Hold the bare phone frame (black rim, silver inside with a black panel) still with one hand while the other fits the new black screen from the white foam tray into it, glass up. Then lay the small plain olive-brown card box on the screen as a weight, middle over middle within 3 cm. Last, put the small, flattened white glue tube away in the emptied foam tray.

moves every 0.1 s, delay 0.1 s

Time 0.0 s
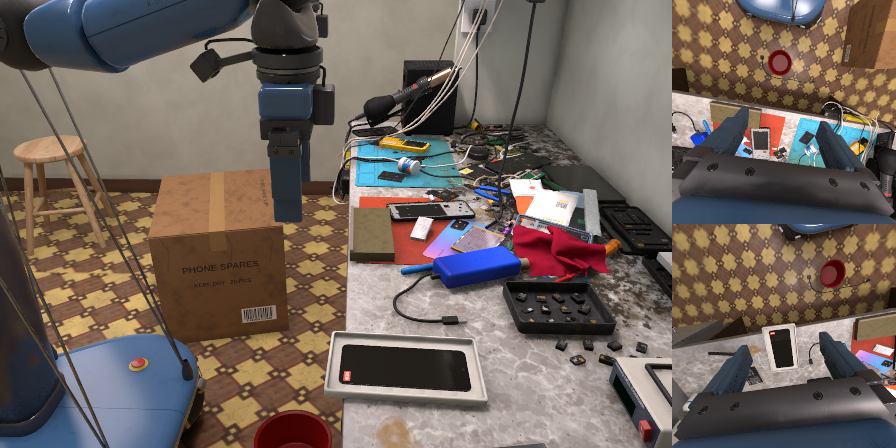C528 R487563384500600500504500600094e412520407 L485559497500600500504500600094e411523517

hold
R502499499500500497500 L506500499500500498500
R506498498500500491496 L516500497500499496500
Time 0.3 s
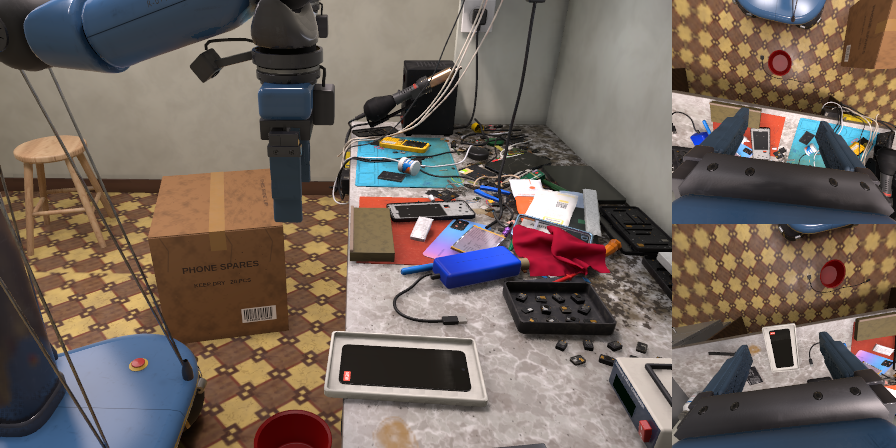C528 R487563384501600500504500600094e412520407 L485559497500600500504500600094e411523517

R508497497499501486500 L528499494500498493500
R510496496499501484493 L540499492500498490496
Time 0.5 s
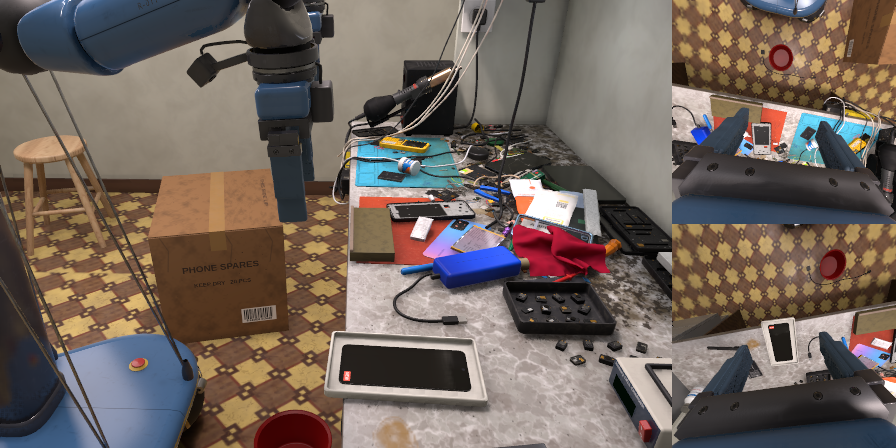C528 R489562383509600500504500600094e410521407 L490559496504600500503500600094e412522517

R511496496499501483500 L548499491499497488500
R512496495499501483491 L552499490499497486494
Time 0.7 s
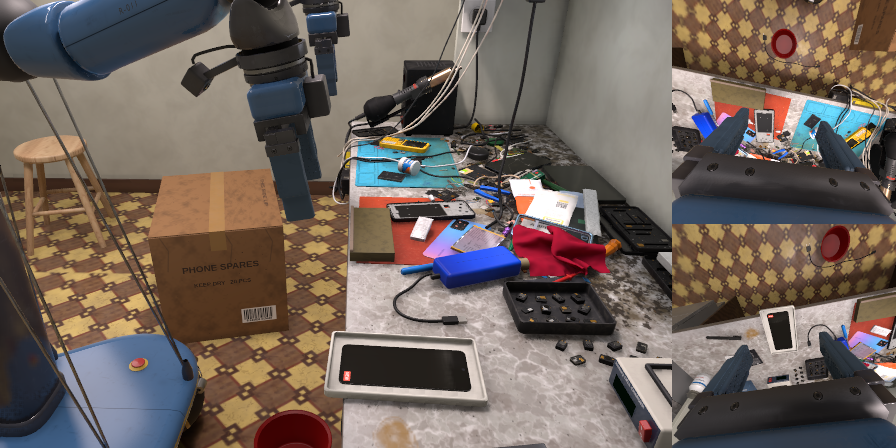C528 R491561382522598499505500600088e406523408 L499559494512599500501500600094e416520516

R511496496499501482500 L554499489500497486500
R511495496499501482500 L554498489500496486500
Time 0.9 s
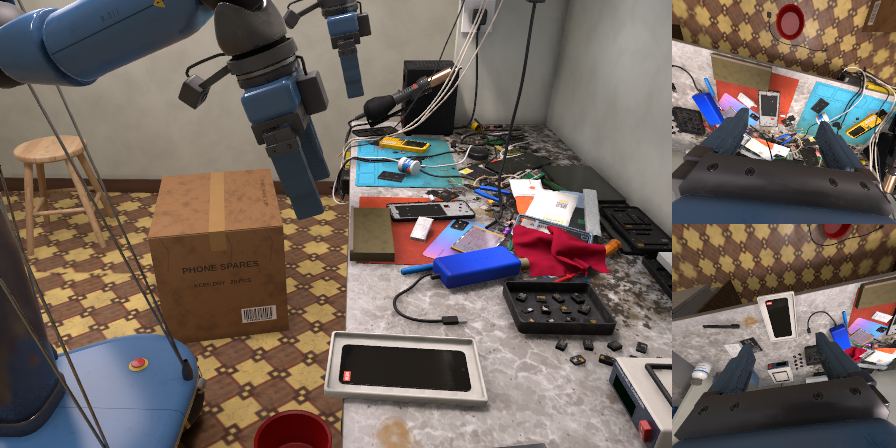C528 R494560381535594497506501600085e402525408 L511559492522597500499501600094e421517514

R511494496499501482500 L554497489499497485500
R511494496499501483495 L554498489499497485497
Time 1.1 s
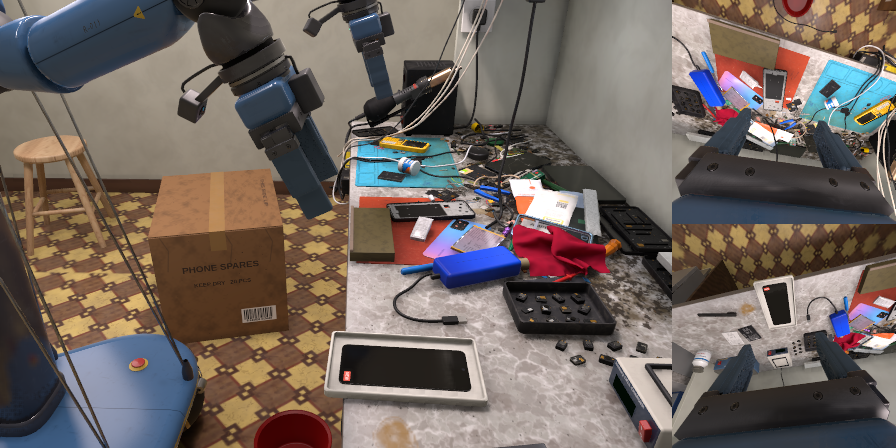C528 R497559380550586496507501600085e395528410 L526559488535594500496502600088e429510511

R510494496499500483500 L553498489500497485500
R510494496499500482500 L550498490500497486500
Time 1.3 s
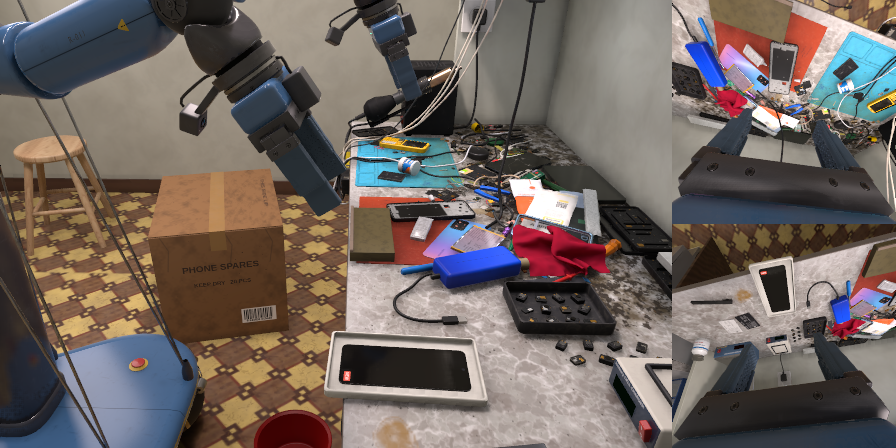C528 R499558379558581495508501600080e393528410 L535558487542591501494502600085e432507510

R510494495499501482500 L541498492499497489500
R510493496499501482496 L530497494499498492500
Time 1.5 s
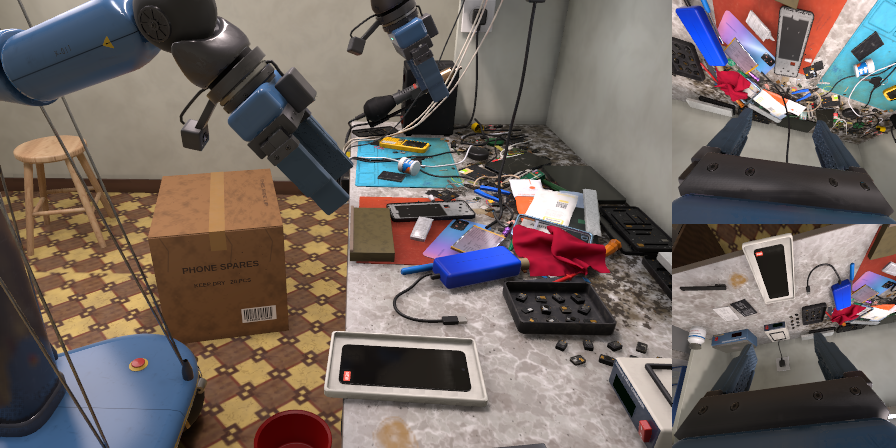C528 R501557378569572494508501600080e389530411 L546558484551586501492503600085e439500507

R508493496499501484500 L518498497500499494500
R507494496499501486500 L507499499500500497500
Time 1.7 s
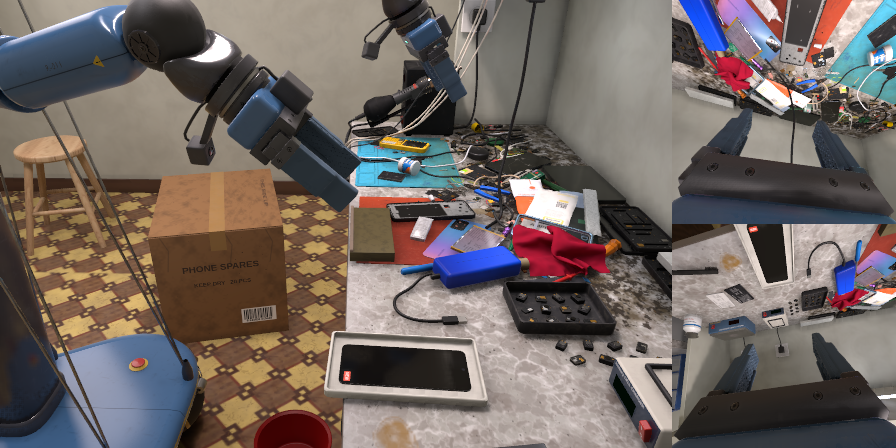C528 R503555377578563493509501600076e386530412 L552558483555584502491504599085e444492506

R505496498500500490500
R501498500500500496500
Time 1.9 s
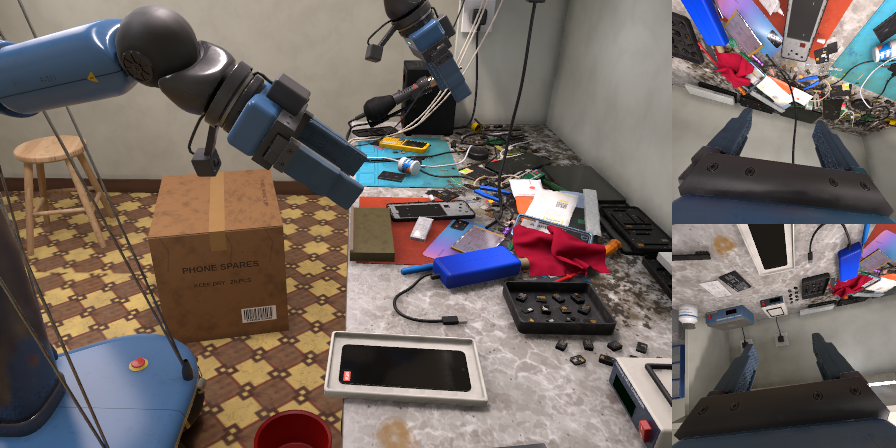C528 R505554376583555492509500600076e383531413 L552558483556583502491504599085e445490505

hold
hold
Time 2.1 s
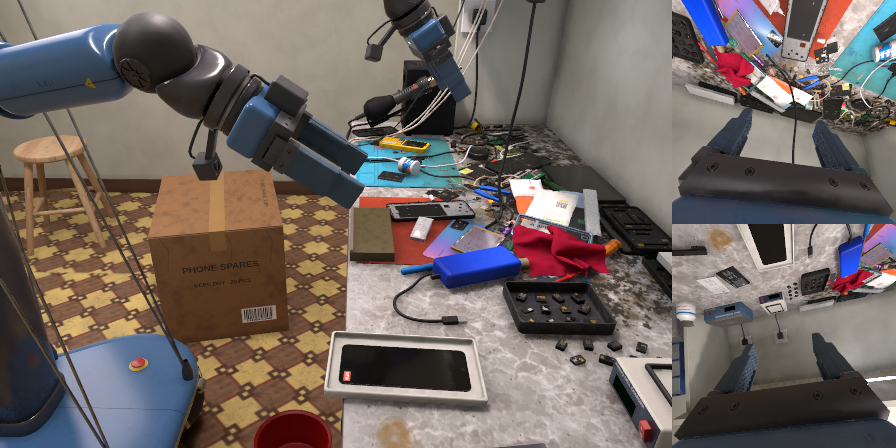C528 R505554376584553492509500600076e383531413 L552558483556583502491504599085e445490505

hold
hold
L499499500e499505500
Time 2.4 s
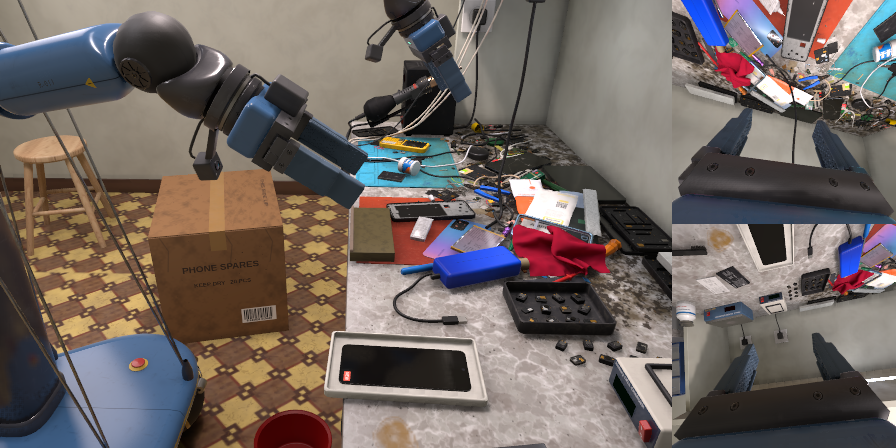C528 R505554376584553492509500600076e383531413 L552558483556583502491504599085e445490505

R500499500e501506500 Le498510501
Re501509500 L500499500e498513501
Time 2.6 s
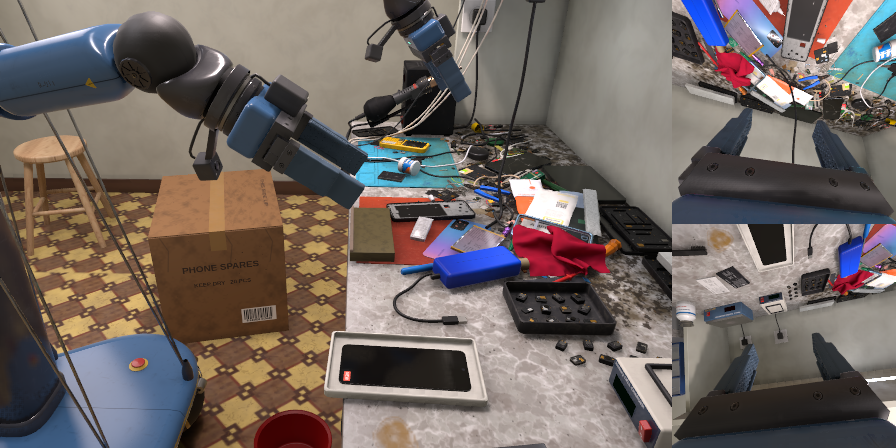C528 R505554376584553492509500600076e383531413 L552558483556583502491504599085e445491505

Re501512499 Le498516501
Re502514499 L500499500e497518501
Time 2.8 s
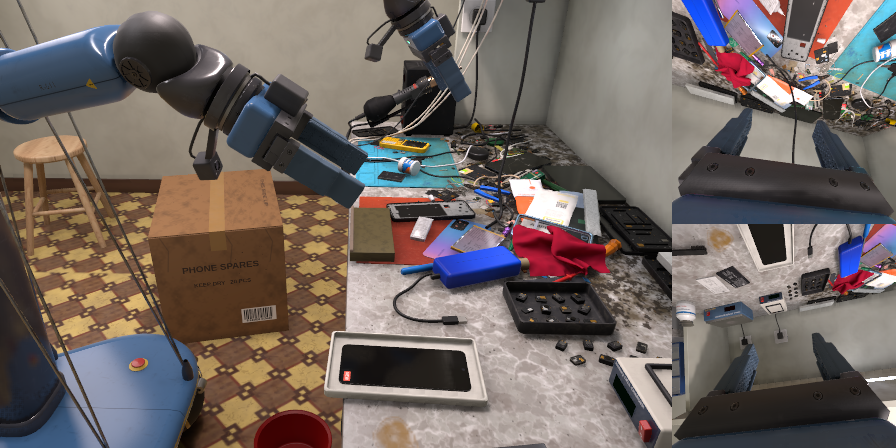C528 R505554376584553492509500600076e383533413 L552558483556583502491504599085e444494505

Re502515499 Le497520501
Re503517499 Le498521501
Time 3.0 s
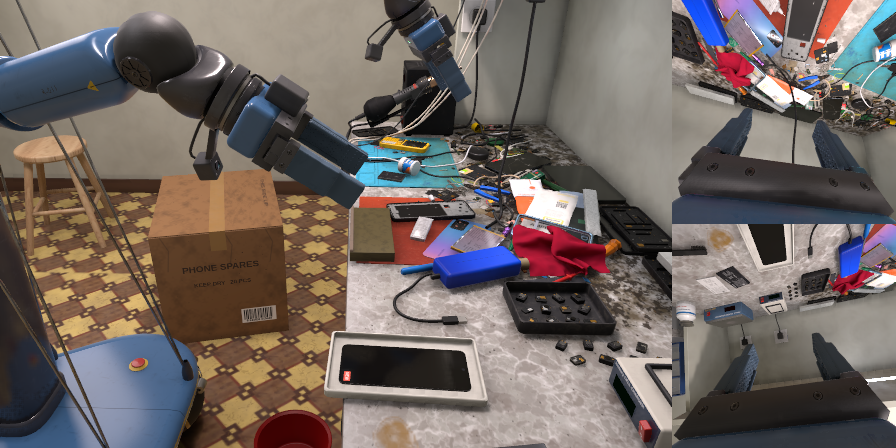C528 R505554376584553492509500600076e383536413 L552557483556583502491504599085e444498506

Re504519498 Le499521500
R500498500e504519498 Le500521500
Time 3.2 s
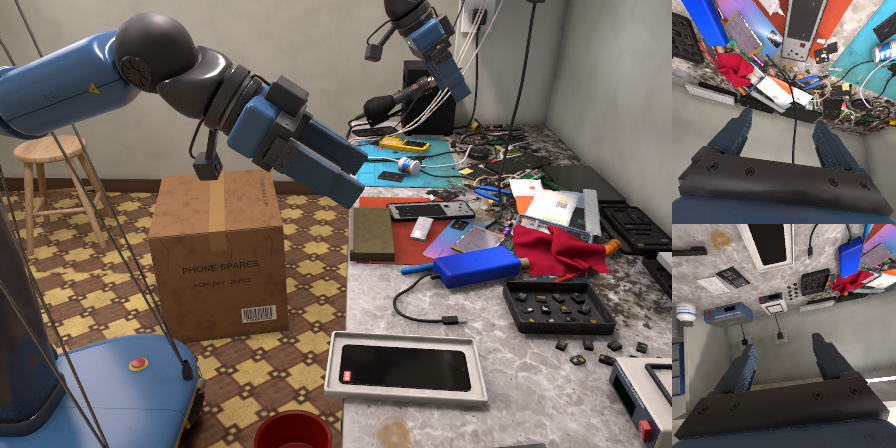C528 R505554376584553492509500600076e384540413 L552558483556583501491504599085e443503506

Re505519498 Le500520500
Re505519498 Le501519500
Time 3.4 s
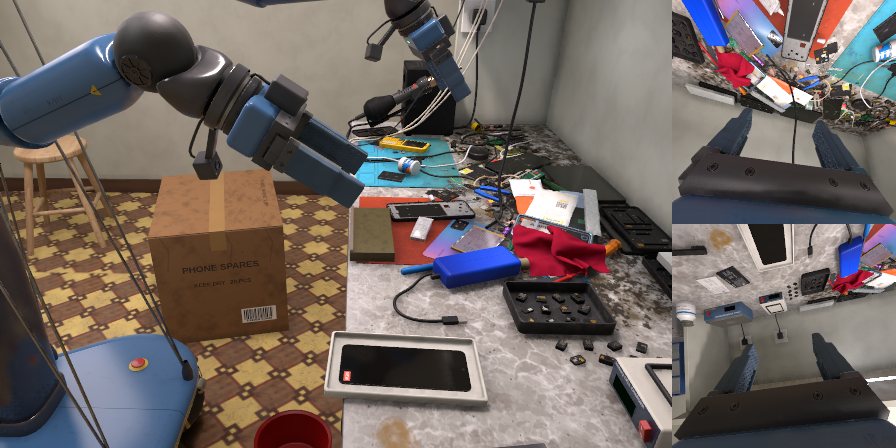C528 R505554376584553492509500600076e385544412 L552558483556583501491504599085e443507506

Re506519498 Le501518500
Re506518497 Le502518500
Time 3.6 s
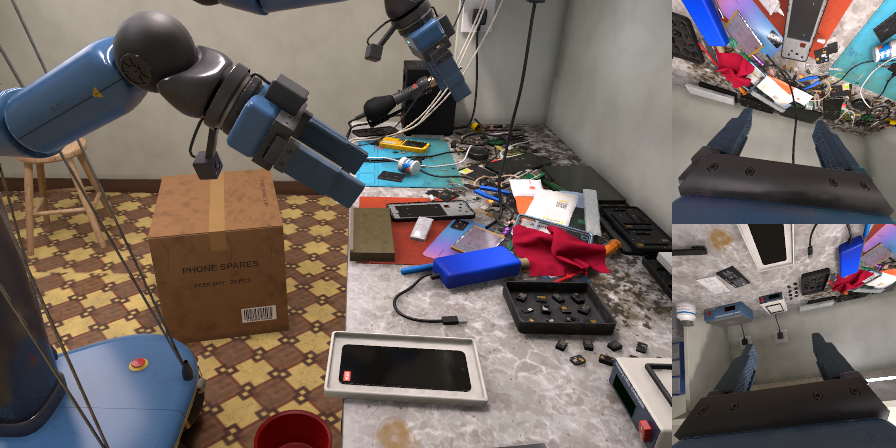C528 R505554376584553492509500600076e386549412 L552558483556583501491504599085e443512506

Re507518497 Le502517500
Re507518497 Le502516499
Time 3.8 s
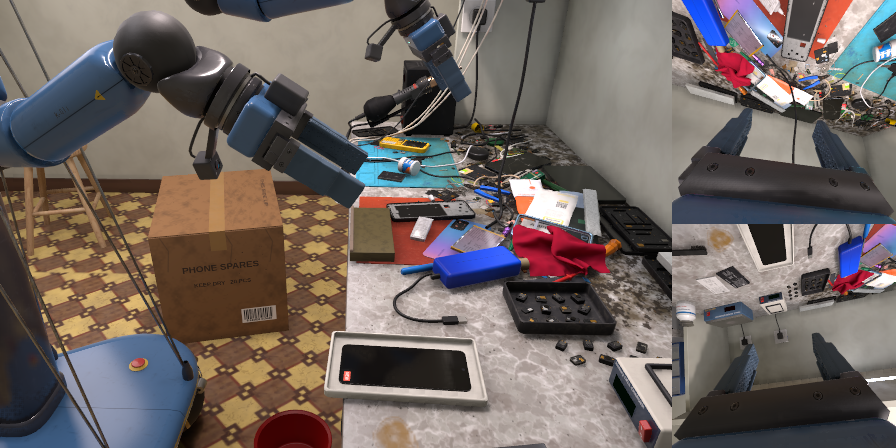C528 R505554376584553492509500600076e389555411 L552558483556583501491504599085e443518506

Re506516497 Le502514499
R500500500e505513498 L500500500e502511499
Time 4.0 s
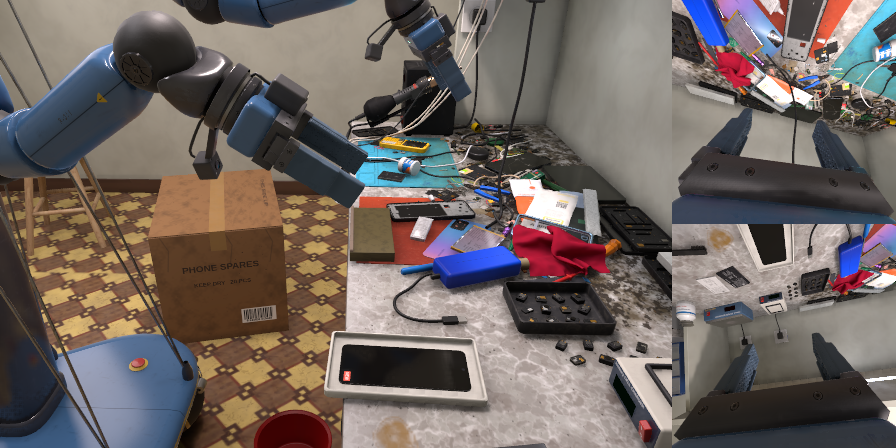C528 R505554376584553492509500600076e389557410 L552557483556583502491504599085e444520506

Re504510498 Le502509500
Re503508499 Le501507500
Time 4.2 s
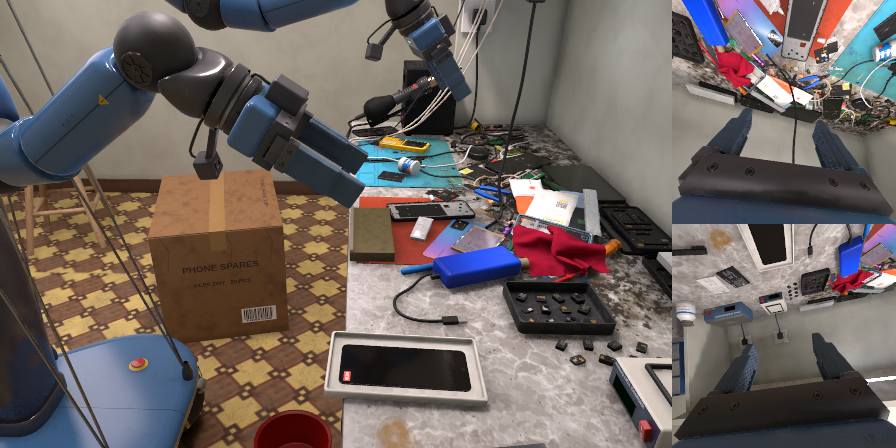C528 R505554376584553492509500600076e391560410 L552557483556583502491504599085e444522505

hold
R500501500e501504499 L500501500e501503500
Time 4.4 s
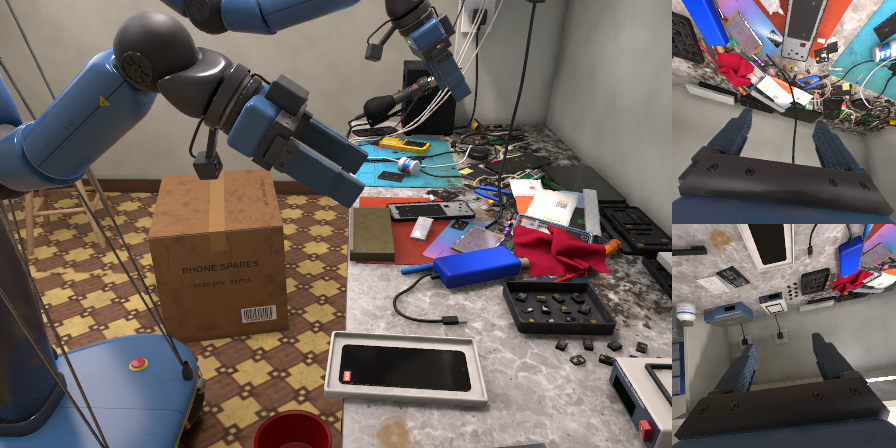C528 R505554376584553492509500600076e392561409 L552558483556583502491504599085e444524505

hold
R500500500 L499500500
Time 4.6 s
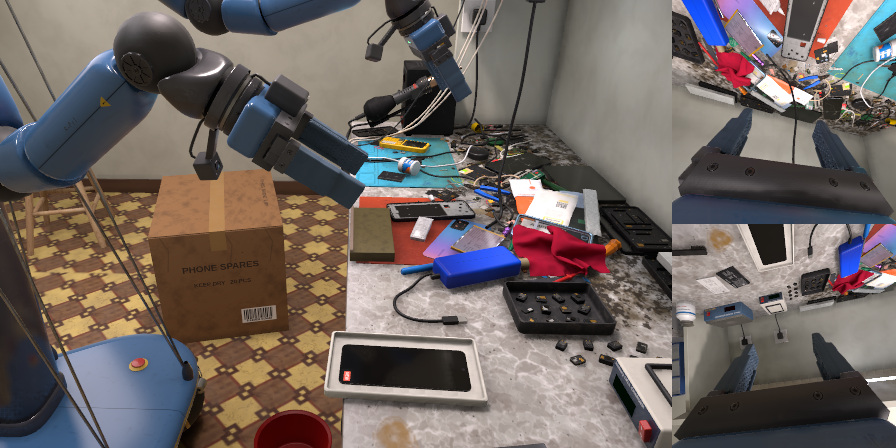C528 R505554376584553492509500600076e392562409 L552558483556583502491504599085e445525505

hold
hold
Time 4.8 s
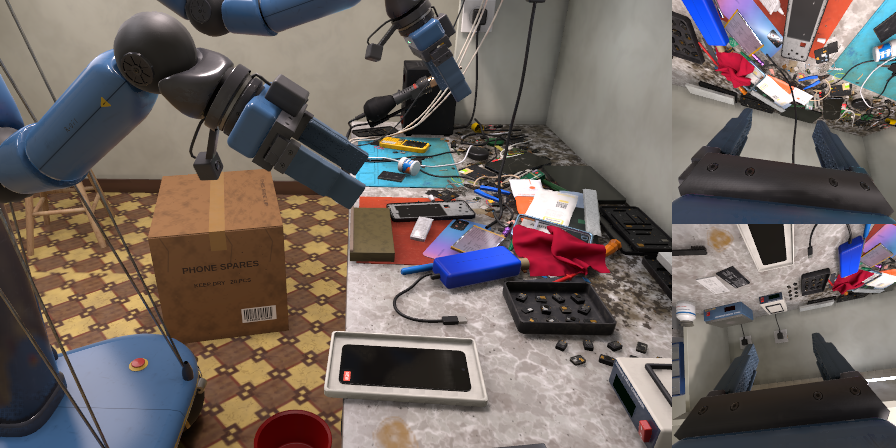C528 R505554376584553492509500600076e392562409 L552557483556583502491504599085e444525505

hold
R499501500 L500501500
R499504500e499505500 L500505500e500504500
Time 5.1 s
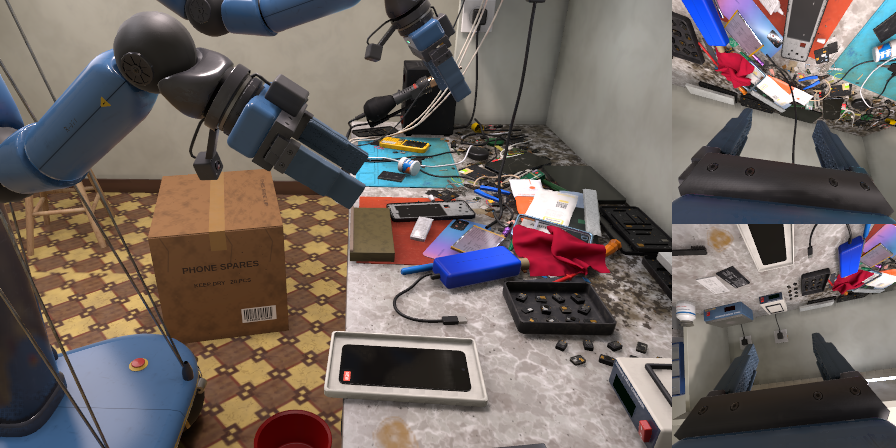C528 R505554376584553492509500600076e392562409 L552558483556583502491504599085e444525505

R500509500e500510500 L500509500e500509500
R500515500e500515500 L500514500e500515500
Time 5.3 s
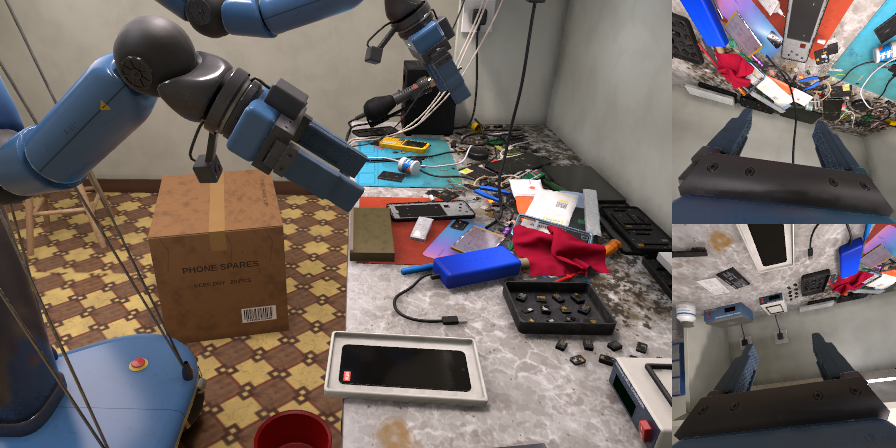C528 R505555376584553492509500600076e392563409 L552559483556583502491504599085e444526505

R500519500e499519500 L500519500e500519500
R500524500e498521501 L500524500e500521500
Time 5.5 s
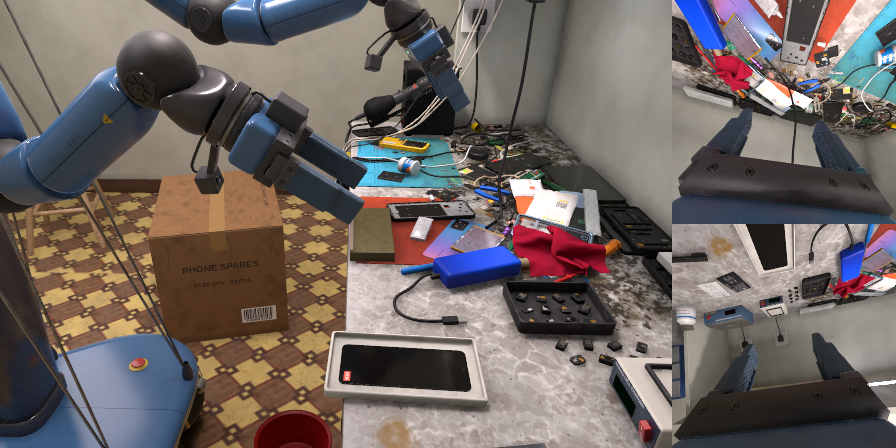C528 R505559376584553492509500600076e392566409 L552563483556583502491504599085e444529505

R500524500e498521501 L500524500e500521500
R500522500e498521501 L500522501e500521500
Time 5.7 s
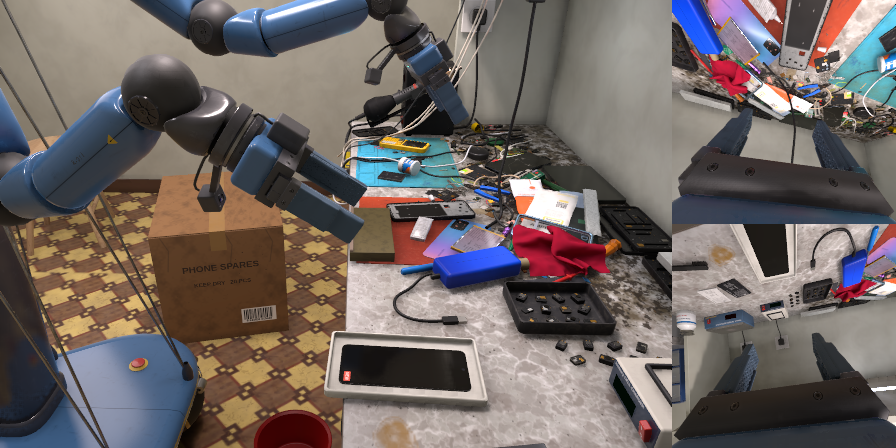C528 R505565376584553492509500600076e391571410 L552569483556583502491504599085e444534505

R500521500e499521500 L499521501e500521500
R500520500e499520500 L499520500e500520500
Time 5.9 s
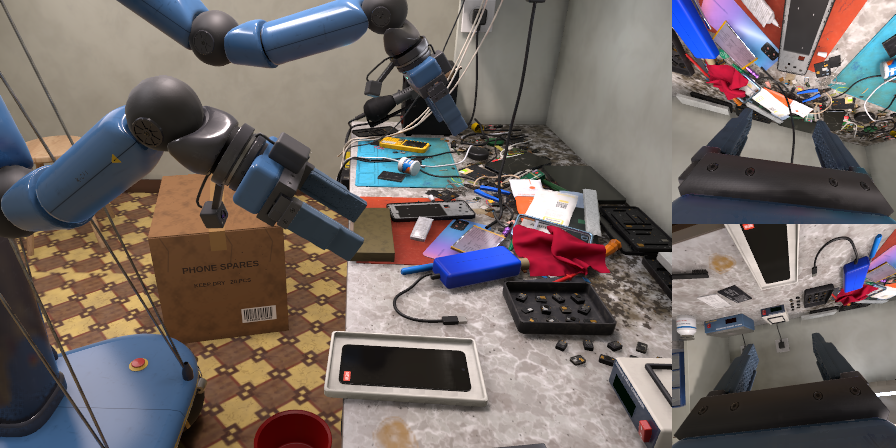C528 R505570376584553492509500600076e391576410 L552574483556583502491504599085e444538505

R499518500e500519500 L500518500e500519500
R499517500e500519500 L500517500e501519500
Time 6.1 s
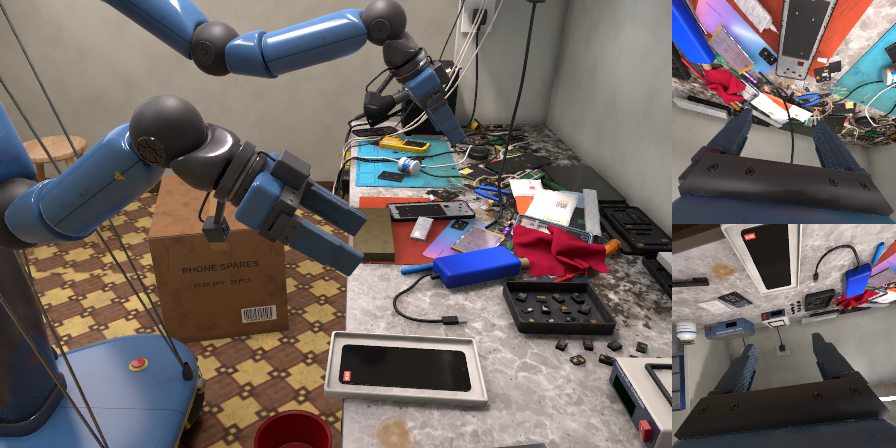C528 R505575376584553492509500600076e391580410 L552578483556583502491504599085e444543505

R500519500e500520500 L500519500e500519500
R500520500e499520500 L500520500e500520500
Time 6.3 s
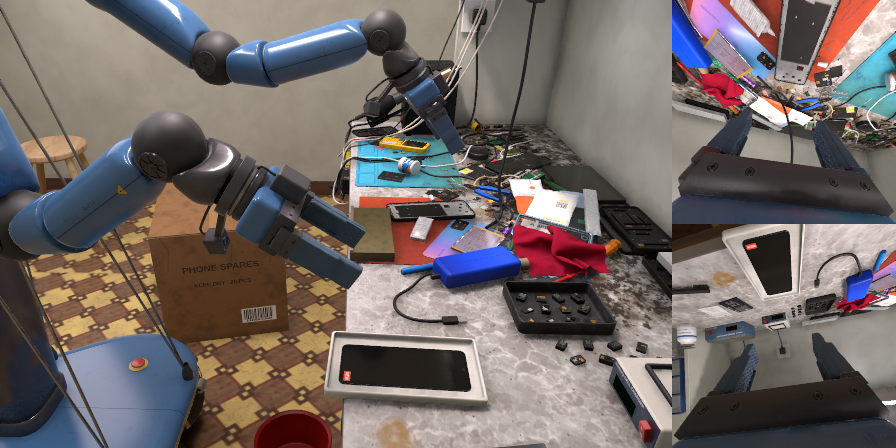C528 R505579376584553492509500600076e391584410 L552582483556583502491504599085e444547505

R500519500e500520500 L500519500e500520500
R500518500e500520500 L499519500e500520500
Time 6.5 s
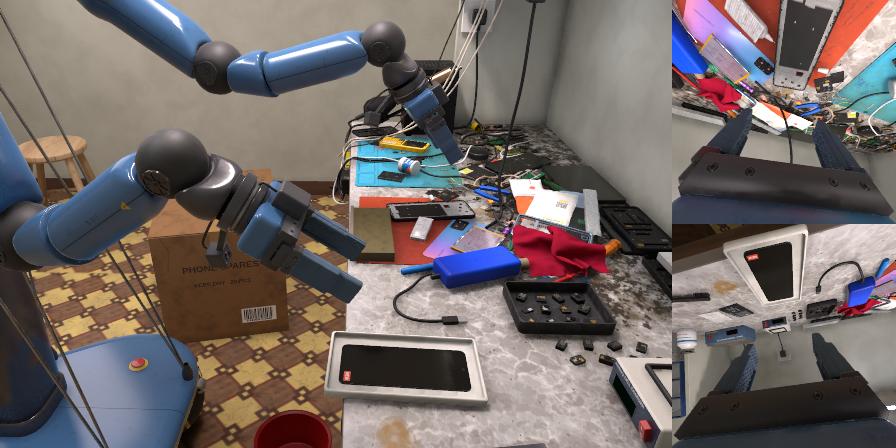C528 R505584376584553492509500600076e391591410 L552588483556583502491504599085e444554505

R500518500e500520500 L499518500e500519500
R499519500e499520500 L500519500e500519500
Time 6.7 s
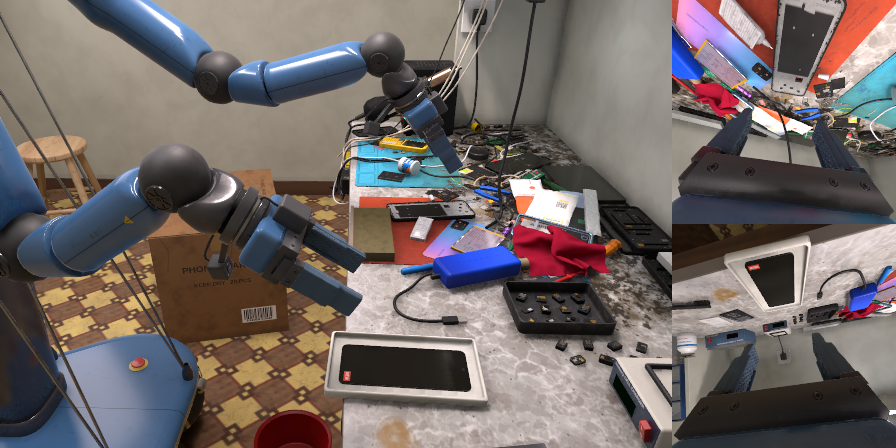C528 R505587376584553492509500600076e391593410 L552591483556583502491504599085e444556505

R500519500e499520500 L500519500e500519500
R500519500e500520500 L500519500e500519500
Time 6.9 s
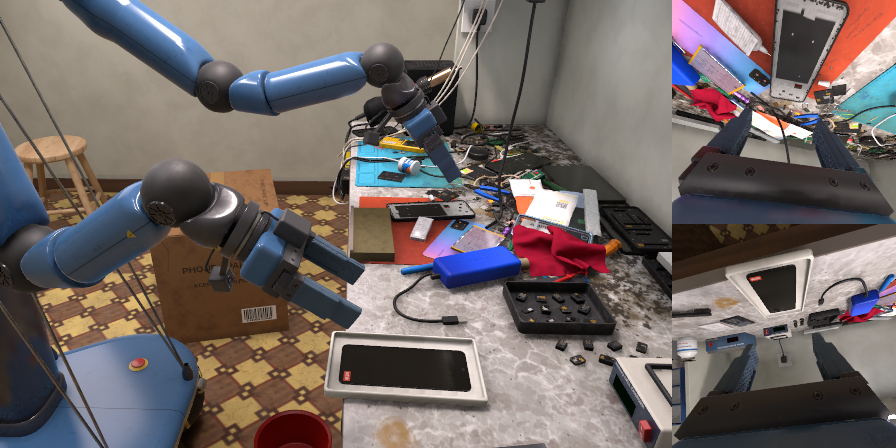C528 R505593376584553492509500600076e391600410 L552597483556583502491504599085e444563505

R500519501e500520500 L500519500e500520500
R500519500e500520500 L500519500e500520500
